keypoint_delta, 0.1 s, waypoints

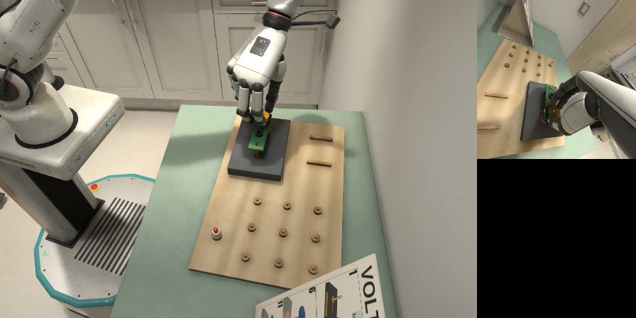R 32 560 614, 1 100 -1, -62 0 -79, 25, tips 21 44 176, 34 90 177, 8 91 178, -14 57 88, -30 56 79. Camera 670, -4 77 64, 100 5 0

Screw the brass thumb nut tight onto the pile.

R500496500495500510504500493t500500500i500502500m500502500r500500502l500500501
